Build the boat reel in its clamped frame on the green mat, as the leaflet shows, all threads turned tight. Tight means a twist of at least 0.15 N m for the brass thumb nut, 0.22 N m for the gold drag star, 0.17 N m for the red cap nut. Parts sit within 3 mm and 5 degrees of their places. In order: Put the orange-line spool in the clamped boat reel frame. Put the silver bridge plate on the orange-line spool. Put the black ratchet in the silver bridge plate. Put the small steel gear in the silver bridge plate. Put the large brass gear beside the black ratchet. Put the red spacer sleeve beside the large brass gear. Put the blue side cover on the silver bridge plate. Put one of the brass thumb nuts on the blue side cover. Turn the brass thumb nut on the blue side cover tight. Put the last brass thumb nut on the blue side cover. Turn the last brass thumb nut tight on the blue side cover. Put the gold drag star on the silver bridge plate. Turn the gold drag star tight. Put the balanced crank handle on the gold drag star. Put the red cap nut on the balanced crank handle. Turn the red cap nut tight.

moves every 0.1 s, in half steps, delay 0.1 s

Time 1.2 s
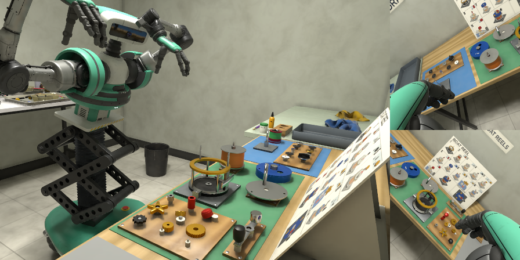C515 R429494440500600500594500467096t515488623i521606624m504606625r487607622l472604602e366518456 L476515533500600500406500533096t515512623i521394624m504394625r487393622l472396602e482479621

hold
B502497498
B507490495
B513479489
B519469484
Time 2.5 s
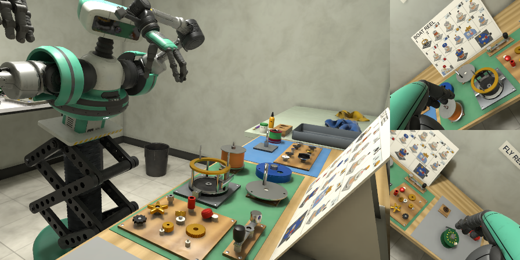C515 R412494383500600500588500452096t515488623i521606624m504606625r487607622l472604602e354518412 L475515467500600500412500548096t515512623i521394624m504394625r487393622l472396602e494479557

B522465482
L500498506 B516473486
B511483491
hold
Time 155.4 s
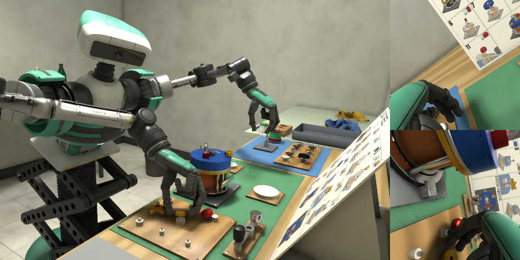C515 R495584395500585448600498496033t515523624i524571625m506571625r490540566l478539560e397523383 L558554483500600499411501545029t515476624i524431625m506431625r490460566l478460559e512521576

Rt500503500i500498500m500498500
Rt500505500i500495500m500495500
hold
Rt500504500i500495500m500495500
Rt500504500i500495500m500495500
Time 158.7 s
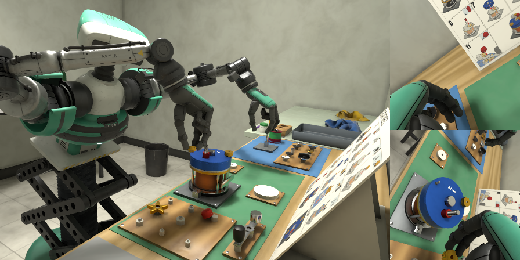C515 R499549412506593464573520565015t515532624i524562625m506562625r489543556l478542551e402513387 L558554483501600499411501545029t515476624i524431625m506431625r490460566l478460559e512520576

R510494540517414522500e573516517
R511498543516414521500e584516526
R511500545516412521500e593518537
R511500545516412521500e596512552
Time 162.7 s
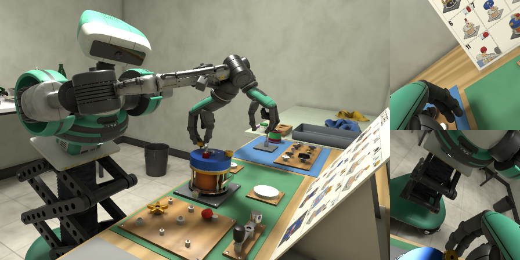C515 R507556442506600500433504574015t515532624i524562625m506562625r489543556l478542551e445522411 L558554483501600499411501545029t515476624i524431625m506431625r490460566l478460559e512520576

R502502501
R500504500t502510497m500496498
hold
Rt501510497
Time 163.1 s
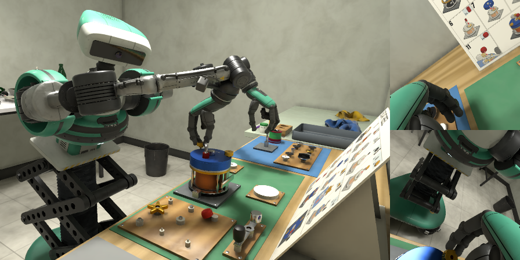C515 R507557442505600500433504574016t515532624i523562625m507562626r489543556l478542551e445523411 L558554483501600499411501545029t515476624i524431625m506431625r490460566l478460559e512520576

hold
hold
R503504499502512507500t501512496m500495498
R503508499502530511500i499491497
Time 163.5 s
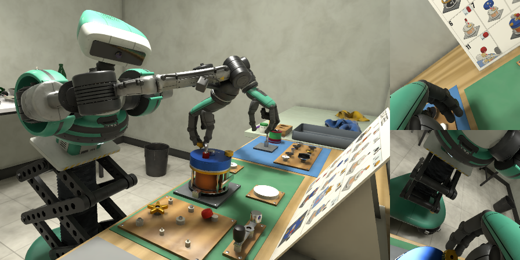C515 R507557442505600500434504575016t515532624i523562625m507562625r489543556l478542551e445523411 L558554483501600499411501545029t515476624i524431625m506431625r490460566l478460559e512520576

R501508498502562507500e468500460
R498506499500592500500e433492428
R498504499499606497500t501514496i498490497m499494498
R498504499501610498500t502516495m499493498
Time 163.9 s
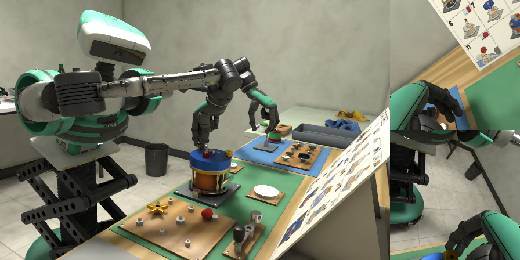C515 R507558442500600499480501598016t515532624i524562625m507562625r489543556l478542551e439523404 L558554483501600499411501545029t515476624i524431625m506431625r490460566l478460559e512520576

R498504499501612498500t503518494i498490496e409480442
R498502499501610498500
R498502499501606498500e424452480
R498504499501602498500m500493497
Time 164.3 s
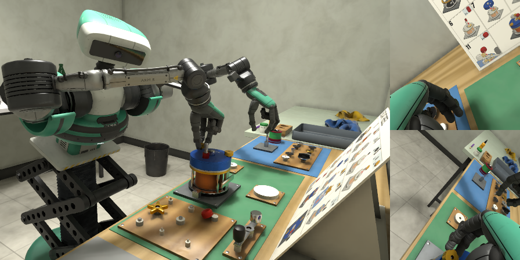C515 R507558442500600499558501581015t514532624i524561625m506561625r489543556l478542551e420519392 L558554483500600499411501545029t515476624i524431625m506431625r490460566l478460559e512520576

R497504501501598498500e451430511
R497502501499594497500
R497502501498592499500
R497504501500592500500e513458533
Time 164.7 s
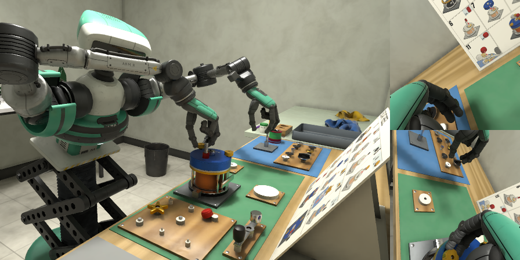C515 R506558442500600500598500522015t514532624i524561625m506562625r489543556l478542551e410504394 L558554483500600499411501545029t515476624i524431625m506431625r490460566l478460559e512520576

R499502502498596499500e538490523
R499502502498604499500e563506526
R499502502498608499500
R501502503498610499500
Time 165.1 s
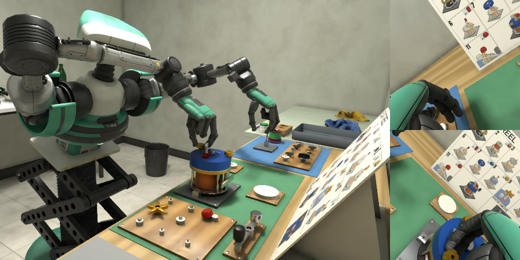C515 R506558442500600501587500450015t514532623i524561625m506562625r489543556l478542551e417499400 L558554483501600499411501545029t515476624i524431625m506431625r490460566l478460559e512520576

R501502503497610501500e574474582
R500502500499610502500
R500502500499610502500e568500579
R502502501499610502500t505518494i497489496
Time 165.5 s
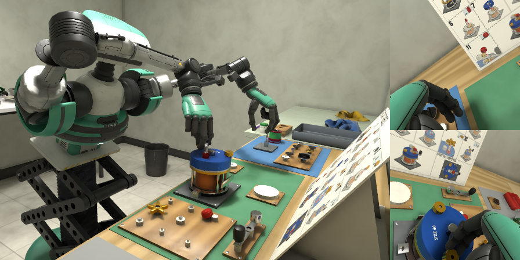C515 R507558442501600501522501403015t514532624i524561625m506562625r489543556l478542551e432495415 L558554483501600499411501545029t515476624i524431625m506431625r490460566l478460559e512520576

R501502503497610501500
R500502500499610502500
R500502500499602502500t503513496i499492498m500495498e542526552
R499502502499568502500t500504499i500498499m500499499e524508543
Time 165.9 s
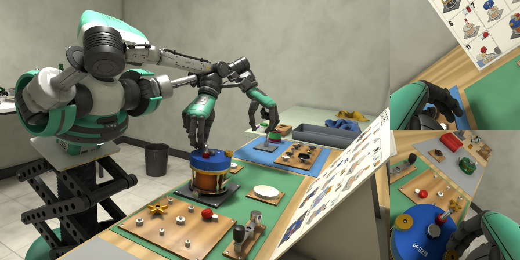C515 R507558442500600500444500417015t515532624i523561624m506561625r489543556l478542551e444500428 L558554483501600499411501545029t515476624i524431625m506431625r490460566l478460559e512520576

R499502502500534500500t499500500i500501500m500501500
Rt500499500i500501500m500501500e505500510
Rt500498500i500502500m500502500
Rt501498500i500502500m500502500
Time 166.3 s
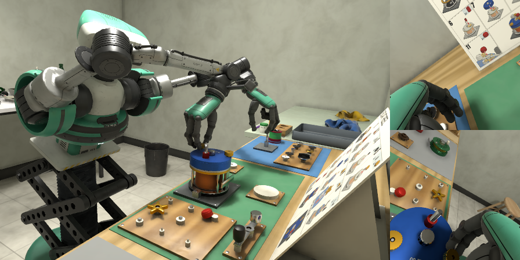C515 R507559442500600500426500433019t513530624i524563625m506563625r489543556l478542551e447501434 L558554483500600499411501545029t515476624i524431625m506431625r490460566l478460559e512520576

Ri500502500m500502500
R499500502502490501500t500498500i500502500m500502500
R498498499502454501500t500498500m500503500r500499502l500499501e487500467
R499494497503416499500i500502500r501497503l500498504
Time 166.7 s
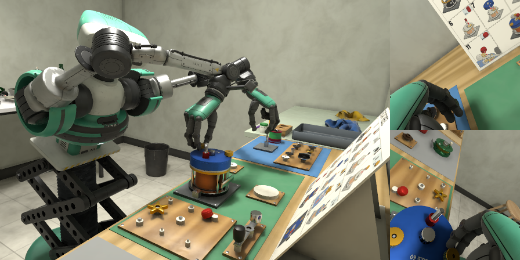C515 R507559442500600500431500427023t514528624i524566625m506566625r489543556l478542551e447501434 L558554483500600499411501545029t515476624i524431625m506431625r490460566l478460559e512520576

R498496499503400499500t501498500r501497504l501497504
R497496501500396500500r500499506l501499505
R499498502498396499500i500501501
R499498502501396498500r500500503l501499503
